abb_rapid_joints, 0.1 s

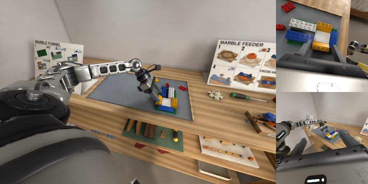R joints 26 41 18 116 -58 85 -32, 370 -212 1134, 18 98 -10, 98 -18 1, 110. L joints 50 67 -56 97 -78 57 -45, 489 257 862, 30 -58 -76, -89 -46 0, 69. Torso joints 356. Base. Head 43 40. Camera 102 57 1239, 56 52 -64, 68 -74 0
T_ROB_R: MoveAbsJ [26.2,40.9,18.3,115.6,-57.7,85.2,-32.2], vmax, fine, tool0;
T_ROB_R: g_MoveTo 110.0;
T_ROB_L: MoveAbsJ [50.2,66.7,-56.2,97.4,-77.5,56.6,-44.6], vmax, fine, tool0;
T_ROB_L: g_MoveTo 68.6;
Set_torso [355.9];
Set_base [0.0,0.0,0.0];
Set_head [42.6,40.2];

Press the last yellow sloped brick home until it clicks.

T_ROB_L: MoveAbsJ [50.3,66.5,-56.2,97.4,-77.6,56.7,-44.5], vmax, fine, tool0;
Set_base [0.0,-0.1,0.0];
Set_head [42.5,40.1];
